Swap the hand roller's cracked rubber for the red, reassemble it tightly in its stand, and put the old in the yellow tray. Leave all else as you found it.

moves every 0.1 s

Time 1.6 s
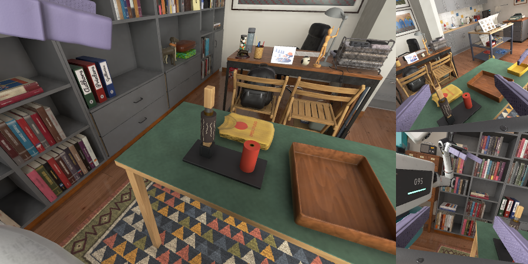C536 R561544271406507533533496594128e610595201 L475507310582529550550506414128e387550301 E530537

hold
E491501
E467504
E434508
E402512
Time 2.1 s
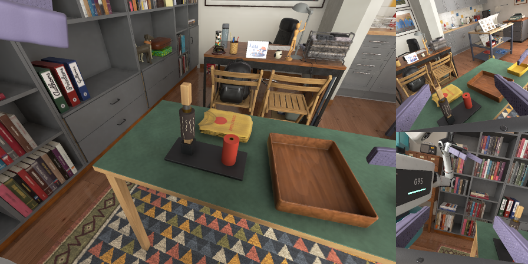C537 R553543280402507516516496599128e613595220 L462506304572529563564506424128e377550281 E520538

E379515
E370516
E377515
E398512
E431508
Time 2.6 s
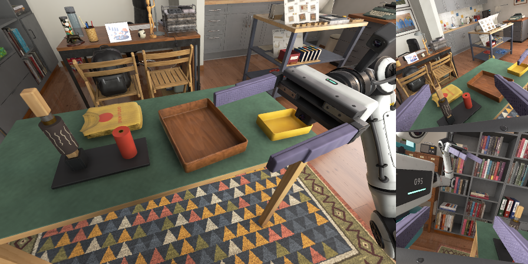C542 R513542300411507454454496589128e598593288 L426505265520529593597506477128e372548195 E483543

hold
hold
hold
hold
hold
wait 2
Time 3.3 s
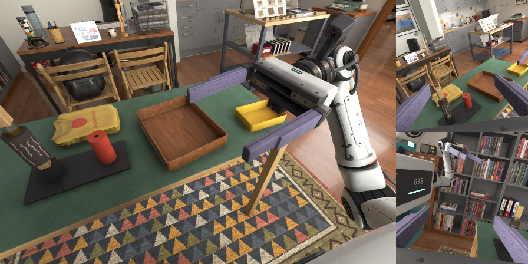C543 R507542301415507447447496585128e593593295 L423505258512529595599506485128e376548185 E478543

B505500504
B516500516
B531501531
R498501502 L498501502 B544502544
B552502552
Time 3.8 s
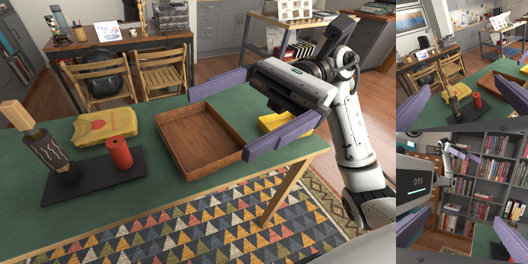C542 R507542301415507447447496585128e596593291 L423504258512529595599506485128e376548185 E478543

B555503555
B553503553
B547502546
B535501535
B520500521
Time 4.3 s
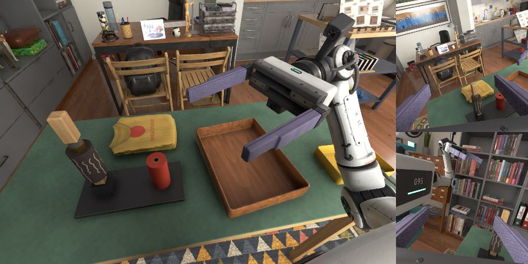C543 R507542301416507447446496584128e593593295 L423505258512529595599506485128e376548184 E478543

hold
R502499498 L502499498
hold
hold
hold
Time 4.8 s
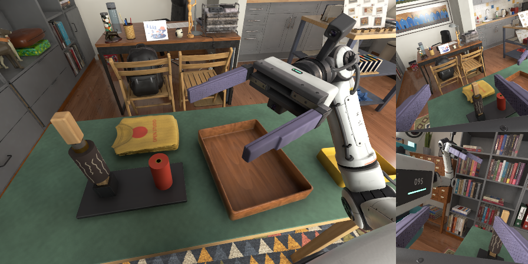C543 R507542301415507447447496585128e593593295 L424504258512529595599506485128e376548184 E478543

hold
hold
Le499500505
Le498499512
Le497500515
Le497500516
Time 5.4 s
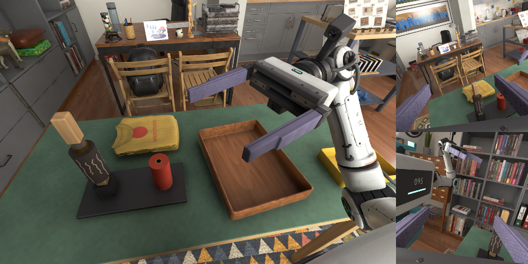C543 R507542301415507447447496585128e593593295 L424504258512529595599506485128e375548189 E478543

Le498498517
Le498497522
Le498498524
Le499497525
L500501501e500496525
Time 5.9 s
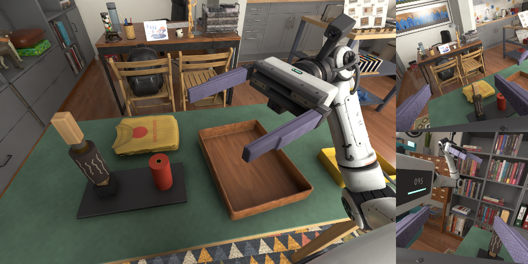C543 R507542301415507447447496585128e593593295 L424505258512529595599506485128e373547201 E478543

L502502504497499500500e499492512
L503505509494499500500e499490492
L505508514491498500500e499484477
Re500500500 L506511518488497499500e499476481
Re500501500 L507511519487496499500e500472498
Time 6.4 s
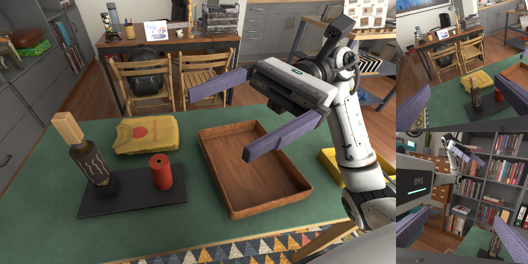C542 R507542301415507447447496585128e593593295 L426509265509544589599503489128e373539198 E478543

L507511520487497499500
L508512521486497499500e503473528
L509513523485496499500e505473531
L509514524484495500500e507473531
L509515525483495500500e510472528
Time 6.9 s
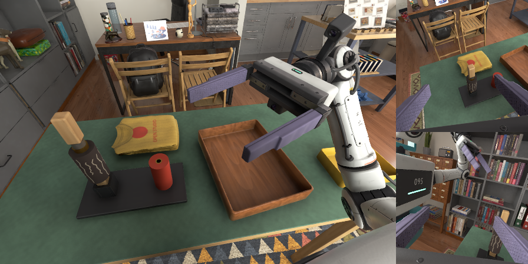C543 R507542301415507447447496585128e593593295 L430516278503568573600499496128e375523212 E478543

L509514525483496499500e511475525
L509514524483496499500e513475523
L510514524483495499500e515475522
L510514524484496499500e517476521
L510513524484496499500e518476520
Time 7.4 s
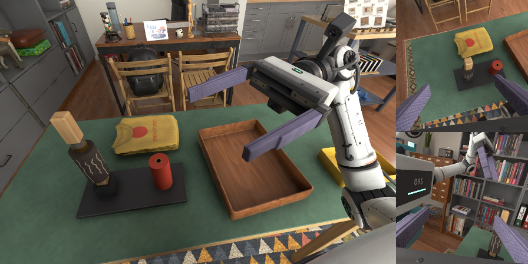C543 R507541301415507447447496585128e593593296 L435524291500589546600497506128e382509226 E478543

L510513523484496499500e521476521
L510512523484496499500e524477523
L510512524483496499500e527478524
L510513524484495499500e530479525
L510516524485495500500e531484525
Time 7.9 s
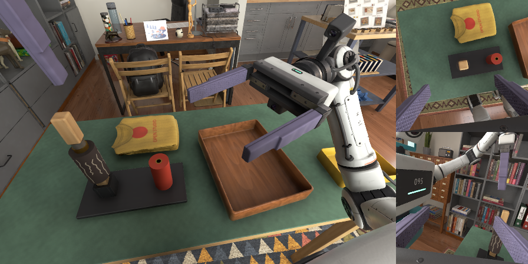C543 R507542301415507447447496585128e593593295 L439530303500598518599498515128e396496239 E478543

L510519523486496500500e531489526
L508522520490497499500e522499523
L506523516494499499500
L504520510497500500500
L503514506
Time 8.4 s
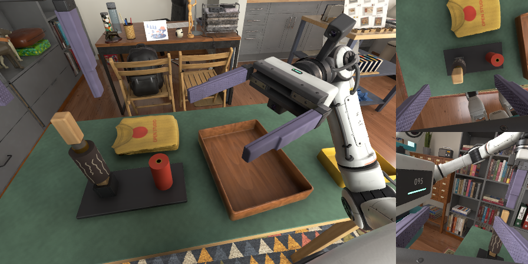C543 R507542301415507447447496585128e593593295 L443541313500600500598500519128e407496251 E478543

L501507502
hold
hold
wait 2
L499501500500500500490
L495506499
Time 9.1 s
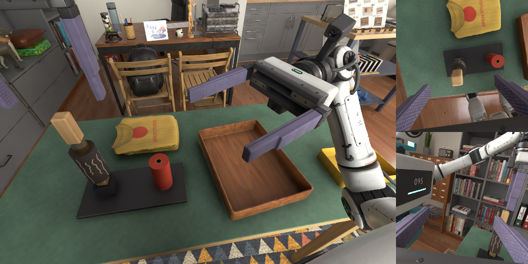C543 R507542301415507447447496585128e593593295 L443543314500600500598500519128e406497251 E478543

L490512499500500500460
L492521499500500500460
L497530499500500500460
L500532500499500500460
L500529500500500500464
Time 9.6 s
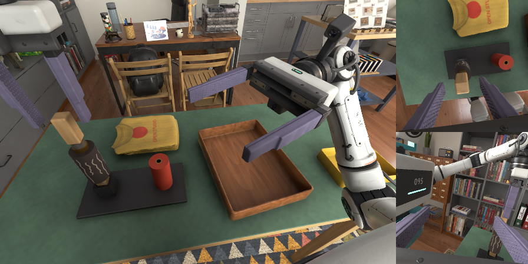C543 R507542301415507447447496585128e593593295 L440556313500600500598500519059e401503251 E478543

L500523500
L500516500
L500508500
L500503500
hold
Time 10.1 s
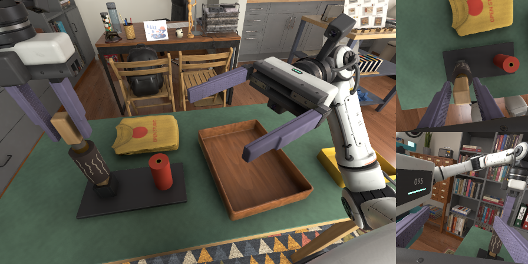C543 R507542301415507447447496585128e593593295 L440564313500600500598500519044e399506251 E478543

L500500500500500500460
L500500500500500500460
L500500500500500500460
hold
L500500500500500500467
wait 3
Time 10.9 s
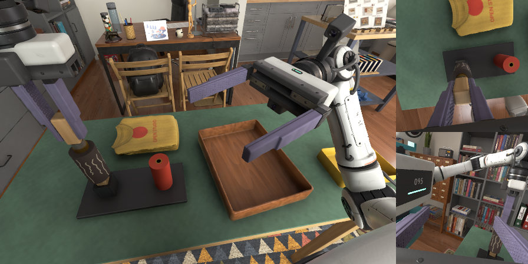C543 R507542301415507447447496585128e593593295 L440564313500600500598500519025e399506251 E478543

L500500500500479500500
L500499500500458499500e504490497
L500499500500450500500
L500499500500450500500
L500499500500450499500
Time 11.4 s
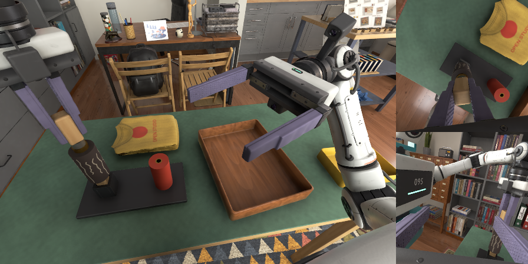C543 R507541301415507447447496585128e593593296 L440563313500600500556500583025e401502249 E478543

L500500500500450500500
L501500500500450500500
L500500500500454500517
L500500500500472500500
L500500500500490500500
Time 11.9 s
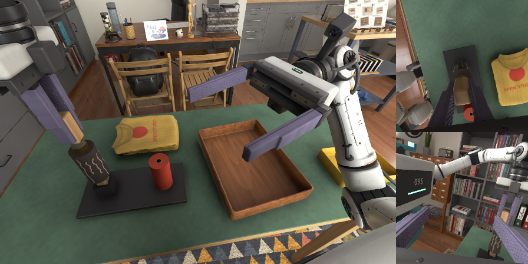C543 R507542301415507447447496585128e593593296 L440563313500600500486500599025e403498248 E478543

hold
hold
hold
L500499500500504500500
L500500500500522500500e499502501
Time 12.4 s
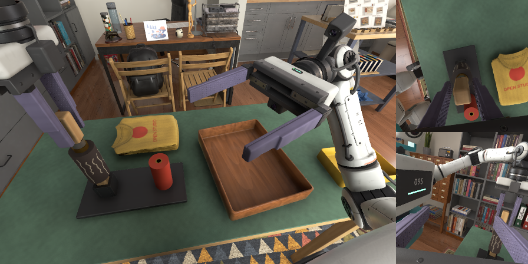C543 R507542301415507447447496585128e593593296 L440563313500600500488500599042e403498248 E478543

L500500500500541500500
L500500500500550500500
L500500500500552500500
L500500500500552500500
L500500500500551500500
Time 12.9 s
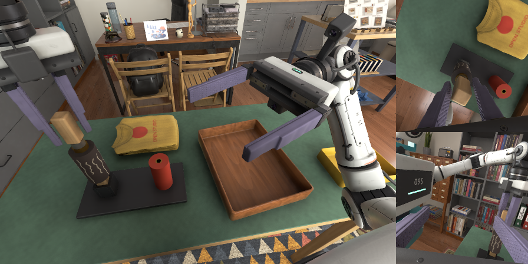C543 R507542301415507447447496585128e593593296 L440563313500600500577500564042e400503250 E478543

L499501500500551500500e497507502
L500501500500551500500
L500500500500551500500
L500500500500551500500
L500500500500551500500
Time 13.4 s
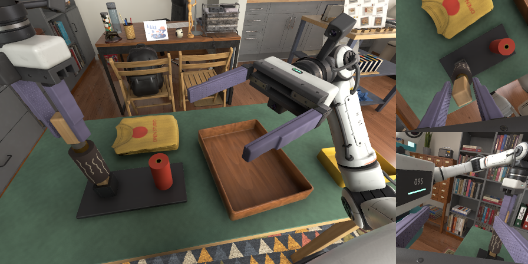C543 R507542301415507447447496585128e593593296 L440563313500600500596500472042e399507252 E478543

L500500500500552500500
L500500500500552500500e499505502
L500500500500551500500
L500500500500551500500
L500500500500551500500
